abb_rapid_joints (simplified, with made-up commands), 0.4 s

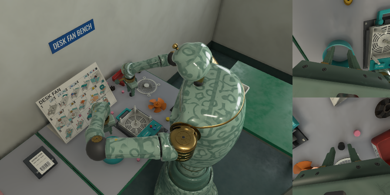R joints 55 40 -60 87 93 -107 18, 501 -267 33, -1 -1 -100, 82 -57 0, 40. L joints 99 27 -112 95 112 -81 47, 483 124 110, 0 1 -100, -70 -72 0, 40. Torso joints 330. Base. Camera 35 716 1231, 22 -61 -76, -94 -34 0
T_ROB_R: MoveAbsJ [54.6,40.4,-60.0,86.9,93.1,-107.0,17.6], v10, fine, tool0;
T_ROB_R: g_MoveTo 40.0;
T_ROB_L: MoveAbsJ [98.5,27.0,-112.4,95.0,112.4,-81.3,47.1], v10, fine, tool0;
T_ROB_L: g_MoveTo 39.8;
Set_torso [330.3];
Set_base [0.0,0.0,0.0];

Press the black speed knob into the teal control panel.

T_ROB_R: MoveAbsJ [53.4,39.0,-60.0,83.9,91.0,-104.7,15.1], v50, fine, tool0;
